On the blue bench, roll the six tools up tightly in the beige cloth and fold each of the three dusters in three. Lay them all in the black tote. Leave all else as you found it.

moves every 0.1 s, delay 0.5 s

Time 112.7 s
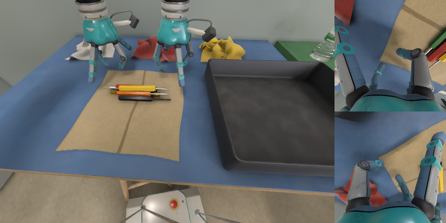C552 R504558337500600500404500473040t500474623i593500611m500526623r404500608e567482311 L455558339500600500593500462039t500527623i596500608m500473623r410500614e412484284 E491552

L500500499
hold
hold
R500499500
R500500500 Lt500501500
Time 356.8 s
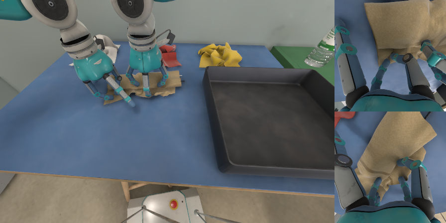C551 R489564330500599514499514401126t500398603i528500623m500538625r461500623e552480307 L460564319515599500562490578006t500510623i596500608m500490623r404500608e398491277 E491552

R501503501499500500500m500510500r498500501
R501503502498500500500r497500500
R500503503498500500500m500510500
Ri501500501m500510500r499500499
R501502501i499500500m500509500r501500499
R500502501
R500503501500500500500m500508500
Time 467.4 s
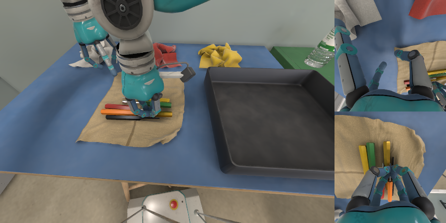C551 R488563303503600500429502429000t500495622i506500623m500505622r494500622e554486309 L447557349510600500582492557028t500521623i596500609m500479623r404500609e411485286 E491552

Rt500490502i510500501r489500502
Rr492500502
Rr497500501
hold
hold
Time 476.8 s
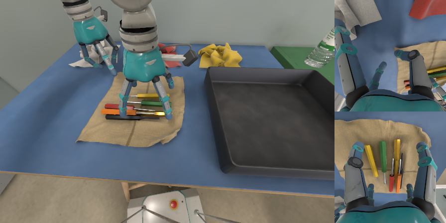C551 R488558309500600500425500434126t500427623i573500623m500573623r427500623e556483311 L447557349510600500582492557028t500521623i596500609m500479623r404500609e411485286 E491552

R500505500
R500504500
hold
hold
hold
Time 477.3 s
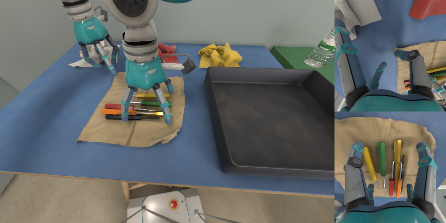C551 R488563309500600500425500433126t500427623i573500623m500573623r427500623e556486310 L447557349510600500582492557028t500521623i596500609m500479623r404500609e411485286 E491552

R501495499e500494502
R501491499
R501487500
R501486501
R501488500
R501491499
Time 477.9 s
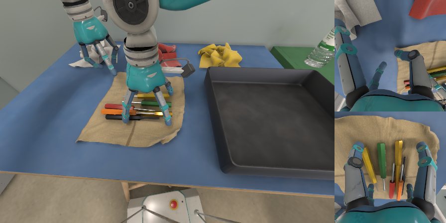C551 R488564309500600500425500433126t500427623i573500623m500573623r427500623e555486310 L447557349510600500582492557028t500521623i596500609m500479623r404500609e411485286 E491552

hold
R500497500
hold
hold
Rt500505500i495500500m500495500r505500500
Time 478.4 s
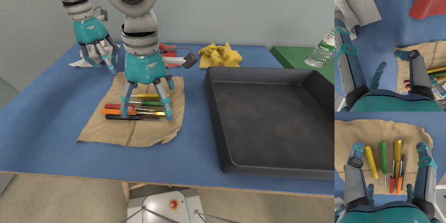C551 R488558310500600500425500434126t500427623i573500623m500573623r427500623e557483311 L447557349510600500582492557028t500521623i596500609m500479623r404500609e410485286 E491552

R501499500t500512500i488500500m500488500r512500500
R502499502t500512500i488500500m500488500r512500500
R503499503501499500500t500510500i489500500m500489500r511500500
R502499503t500507500i489500500m500489500r511500500
R502499502t500505500i489500500m500489500r511500500
R502498502t500505500i489500500m500489500r511500500
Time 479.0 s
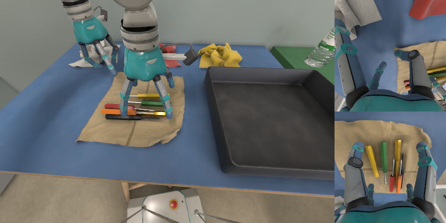C551 R488558310500600500425500434126t500430623i570500623m500570623r430500623e557482311 L447557349510600500582492557028t500521623i596500609m500479623r404500609e411485286 E491552

R502499503500499500500t500505500i489500500m500489500r511500500
R502499503t500507500i489500500m500489500r512500500
R502499502t500508500i488500500m500488500r512500500
R502498502500499500500t500509500i488500500m500488500r512500500
R502498503t500509500i488500500m500488500r512500500
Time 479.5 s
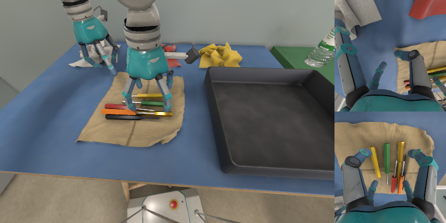C551 R489558312500600500426500433094t500445624i552500623m500552623r448500623e558482311 L447557349510600500582492557028t500521623i596500609m500479623r404500609e410485286 E491552

R502499503t500511500i488500500m500488500r512500500
R502499503t500512500i494500500m500494500r506500500
R502499502500499500500t500513500i495500500m500495500r505500500
R502499502t500503499i495500499m500495499r505500499
R503499503t500509497i484500495m500484495r515500495
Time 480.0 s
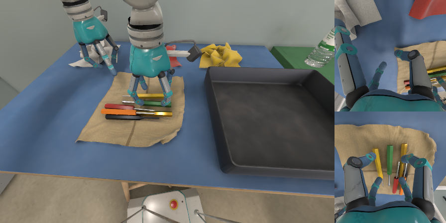C551 R491558314500600500427500432067t500456624i536500624m500536624r465500624e559482311 L447557349510600500582492557028t500521623i596500609m500479623r404500609e411485286 E491552

R503498503500499500500t500503499i497500499m500497499r503500499
R502498503t500511497i489500495m500489495r511500495
R502499503t500500501i507500502m500507502r493500502
R502499502t500500501
R502499502500499500500t500497502
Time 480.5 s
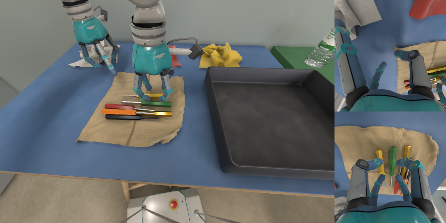C551 R492558315500600500428500431042t500470623i525500623m500525623r475500623e560482312 L447557349510600500582492557028t500521623i596500609m500479623r404500609e411485286 E491552

R502499502
R502499503
R502498503
R502498502500499500500
R502499502
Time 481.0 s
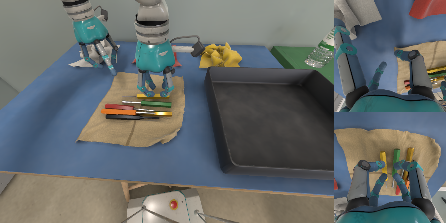C551 R493558317500600500429500430034t500475622i523500622m500523622r477500622e561482312 L447557349510600500582492557028t500521623i596500609m500479623r404500609e411485286 E491552

R502499503
R502499503500499500500
R502499502
R502499502
R502498502
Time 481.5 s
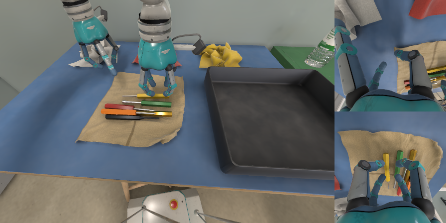C551 R494558320500600500430500429037t500475623i525500623m500525623r475500623e561482312 L447557349510600500582492557028t500521623i596500609m500479623r404500609e411485286 E491552

R502498501
R501499501500499500500
hold
hold
hold
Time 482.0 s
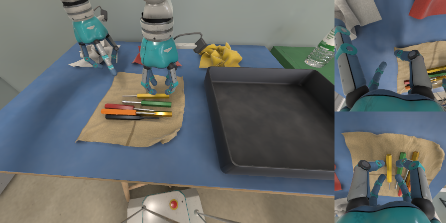C551 R495558321500600500430500428037t500475623i525500623m500525623r475500623e562481312 L447557349510600500582492557028t500521623i596500609m500479623r404500609e411485286 E491552

R500501499
R500505499
R501508499
R501509499
R500507499
R499504499
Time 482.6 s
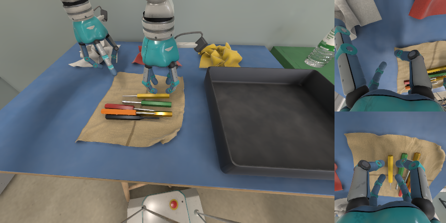C551 R495558322500600500431500428037t500475623i525500623m500525623r475500623e562482312 L447557349510600500582492557028t500521623i596500609m500479623r404500609e411485286 E491552

hold
R500500499
hold
hold
R500499499
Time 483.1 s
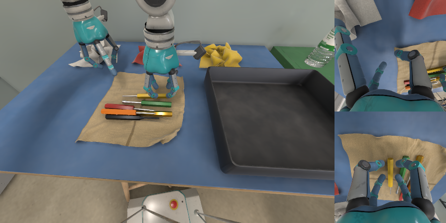C551 R495563322501600500431500428037t500475623i525500623m500525623r475500623e562484311 L447557349510600500582492557028t500521623i596500609m500479623r404500609e410485286 E491552

R500500499t500505499i493500498m500492498r507500498
R500502500t500502500i498500500m500498500r502500500
R499503500t500507498i490500497m500490497r509500497
R499503500t500499501i502500501m500502501r498500501
R500503500
R500502499t500497501
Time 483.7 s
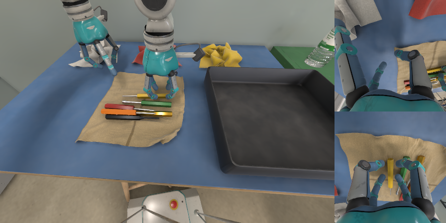C551 R495564322501600500431500428037t500475623i525500623m500525623r475500623e561485311 L447557349510600500582492557028t500521623i596500609m500479623r404500609e411485286 E491552

R500502499r498500501
hold
R500501499
hold
hold
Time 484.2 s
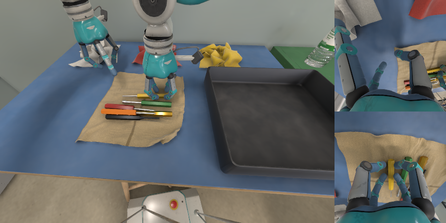C551 R495566322501600500431500428032t500477623i522500623m500522623r477500623e561486310 L447557349510600500582492557028t500521623i596500609m500479623r404500609e411485286 E491552

Rt500504500i496500500m500496500r504500500
Rt500505500i495500500m500495500r505500500
Rt500505500i495500500r505500500
Rt500505500i495500500m500495500r505500500
Rt500502500i497500500m500499500r505500500
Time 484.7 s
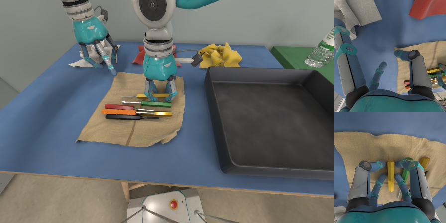C551 R495567322500600500431500428033t500477623i523500623m500523623r477500623e560487310 L447557349510600500582492557028t500521623i596500609m500479623r404500609e410485286 E491552

Rt500505498i493500497m500493497r507500497
Rt500511494i484500492m500483492r516500492
Rt500517491i476500487m500476487r523500487
Ri476500487m500476487r523500487
Ri478500488
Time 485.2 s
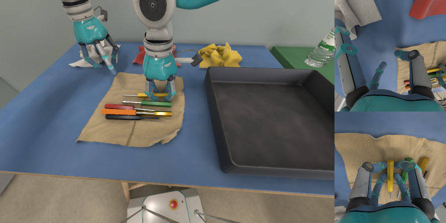C551 R498566320500600500430500428024t500482624i519500624m500519624r481500624e563486307 L450556347510600500583492556028t500521623i596500609m500479623r404500609e413484285 E491552

hold
hold
hold
hold
hold
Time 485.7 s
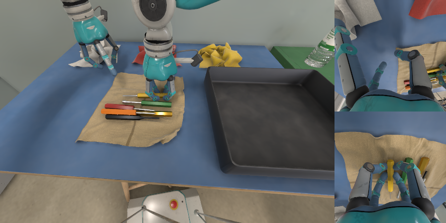C551 R498566320501600500430500428018t500484622i515500622m500516623r484500622e563486307 L450556347510600500583492556028t500521623i596500609m500479623r404500609e413484285 E491552

hold
R501499499500501501500
R501499498500502500500
R501498497500503500500
R500498496501503500500
R501498495501504500500
R501499495500504500500i481500489m500480489r520500489
R501500495500503500500t500511494i483500490m500483490r517500490
R501499495500502500500t500512493i482500489m500482489r518500489
R501500495500502500500t500513493i481500488m500480488r520500488
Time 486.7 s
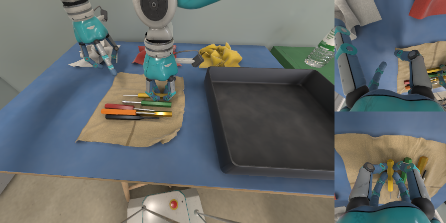C551 R495566321500600500428500431015t500485622i514500622m500514622r486500622e561487310 L447557349510600500582492557028t500521623i596500609m500479623r404500609e411485286 E491552

R501500496500503500500
R501499495
R501500495500502500500
hold
R500499497500501500500
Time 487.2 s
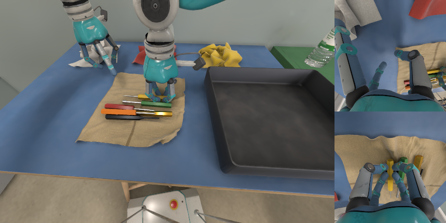C551 R495566319500600500424500435015t500486622i514500622m500514622r486500622e562487310 L447557349510600500582492557028t500521623i596500609m500479623r404500609e411485286 E491552

hold
hold
hold
hold
R500497499
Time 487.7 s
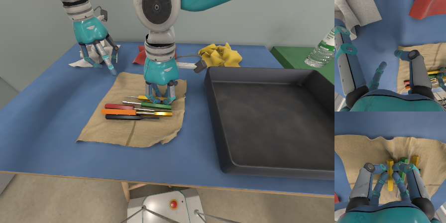C551 R498566315500600500421500438015t500486622i514500622m500514622r486500622e565487307 L450556347510600500583492556028t500521623i596500609m500479623r404500609e413484285 E491552

R500493500
R500489501
R500486499e501490503
R501486496
R502489492
R502493490
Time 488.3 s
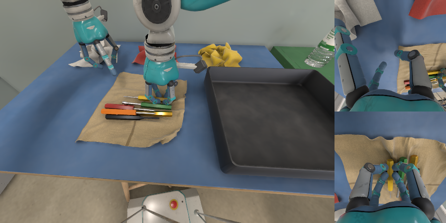C551 R496565317500600500422500437015t500486622i514500622m500514622r486500622e563487310 L447557349510600500582492557028t500521623i596500609m500479623r404500609e411485286 E491552

R501496490
R501497491
R501498493
R501498496
hold
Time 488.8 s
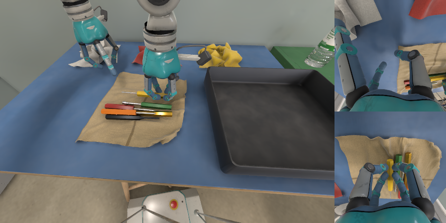C551 R496560315500600500422500437015t500486622i514500622m500514622r486500622e564483312 L447557349510600500582492557028t500521623i596500609m500479623r404500609e411485286 E491552

hold
hold
R500499497
R500500495
R500500493500499500500
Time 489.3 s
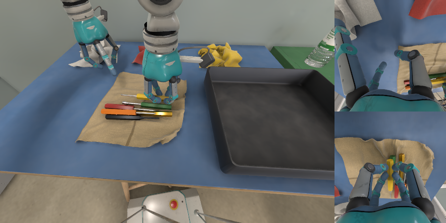C551 R496560312500600500422500437015t500486622i514500622m500514622r486500622e565483312 L447557349510600500582492557028t500521623i596500609m500479623r404500609e410485286 E491552

R500501492
R501502492500499500500
R501503492
R500504495
R500505497
R500504499
R500503499
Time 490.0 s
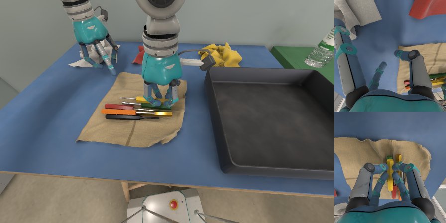C551 R496560309500600500423500437015t500486622i514500622m500514622r486500622e564484311 L447557349510600500582492557028t500521623i596500609m500479623r404500609e411485286 E491552

hold
hold
hold
hold
hold
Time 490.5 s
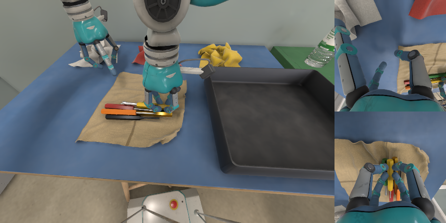C551 R497563308500600500423500436015t500486622i514500622m500514622r486500622e564486311 L447557349510600500582492557028t500521623i596500609m500479623r404500609e411485286 E491552

hold
Rt500507497i490500495m500489495r511500495
Rt500501500i499500500m500499500r501500500
Rt500499500i501500500m500501500r498500500
Rt500497500i503500500m500503500r497500500
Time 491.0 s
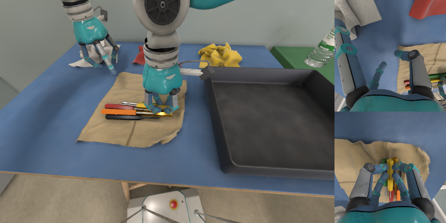C551 R497564307500600500423500436015t500486622i514500622m500514622r486500622e564486311 L447557349510600500582492557028t500521623i596500609m500479623r404500609e411485286 E491552

Rt500496500i504500500m500504500r496500500
Rt500496500m500503500
Ri502500500r497500500
hold
hold
hold
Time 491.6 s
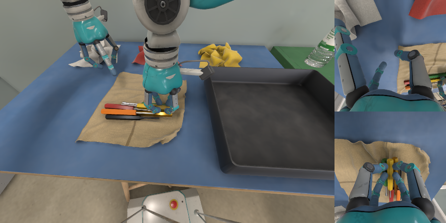C551 R499563305500600500422500437021t500483622i517500622m500517623r483500622e567485308 L450556347510600500583492556028t500521623i596500609m500479623r404500609e413484285 E491552

hold
hold
hold
hold
R500496499
R500493499
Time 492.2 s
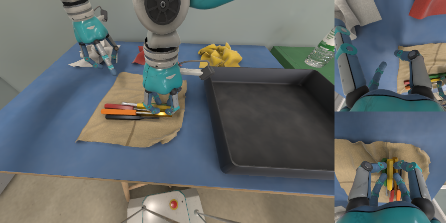C551 R497564307500600500423500436025t500481622i519500622m500519623r481500622e564486311 L447557349510600500582492557028t500521623i596500609m500479623r404500609e411485286 E491552

R501490500i502500500m500502500
R501488500t500498501i503500500m500503500r498500501
R501488499
R500490499t500498501r498500501
R500492500
R501493500
hold
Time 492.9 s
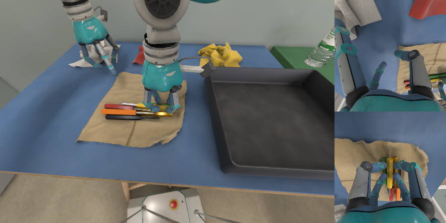C551 R497561308500600500423500436026t500481622i519500622m500519623r480500622e565484311 L447557349510600500582492557028t500521623i596500609m500479623r404500609e411485286 E491552

hold
hold
Rt500497501i505500502m500503501r495500501
Rt500485504i520500505m500515504r483500504
Rt500470504i542500503m500533504r450500500
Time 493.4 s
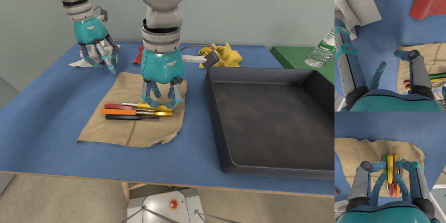C551 R497557308500600500423500436030t500478623i521500623m500522623r478500623e565482312 L447557349510600500582492557028t500521623i596500609m500479623r404500609e411485286 E491552

Rt500458500i561500490m500544500r442500493
Rt500463496i554500483m500538496r451500487
Ri531500487r472500487
Rr487500492
Ri509500493m500504499r489500492
Ri506500495r492500494
